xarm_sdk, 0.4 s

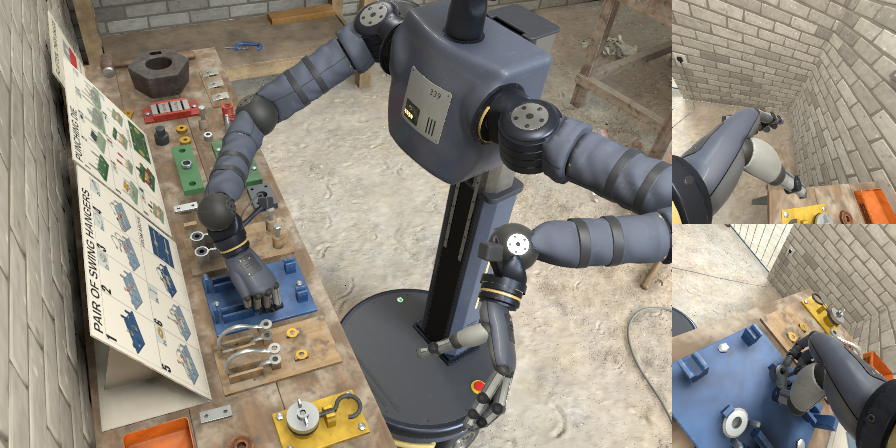R 520 46 17, -4 -1 -100, -16 99 0, 7, tips 18 31 106, 18 62 109, 7 44 66, -10 42 59, -21 40 54. L 447 483 247, 78 -13 -61, -4 -99 15, 96, tips 15 12 123, 21 -106 124, 4 -106 125, -13 -107 122, -28 -104 102. Base. Camera 864 797 1025, -41 -60 -69, -84 54 3
right.set_servo_cartesian([520.2, 45.6, 17.0, -179.9, -2.3, -170.8])
right.set_gripper_position(58)
right.move_thumb(18.2, 31.1, 106.3)
right.move_index(17.8, 61.7, 108.6)
right.move_middle(6.5, 43.7, 66.2)
right.move_ring(-9.7, 41.5, 59.1)
right.move_little(-21.1, 40.5, 53.5)
left.set_servo_cartesian([447.5, 482.9, 247.3, 165.8, -51.2, 8.6])
left.set_gripper_position(850)
left.move_thumb(15.0, 12.0, 123.1)
left.move_index(21.1, -105.7, 124.2)
left.move_middle(4.0, -106.2, 125.3)
left.move_ring(-12.6, -106.9, 121.5)
left.move_little(-28.2, -104.4, 102.2)
base.move(0.0, 0.0, 0.0)

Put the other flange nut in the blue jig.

right.set_servo_cartesian([520.3, 45.7, 13.5, -179.8, -2.3, -170.7])
right.set_gripper_position(37)
right.move_thumb(18.0, 32.2, 105.3)
right.move_index(18.2, 58.7, 107.6)
right.move_middle(6.5, 43.8, 67.3)
right.move_ring(-9.8, 41.7, 59.1)
right.move_little(-20.7, 40.5, 53.6)
left.set_servo_cartesian([447.6, 483.0, 247.1, 165.8, -51.2, 8.6])
base.move(0.2, 0.0, 0.0)
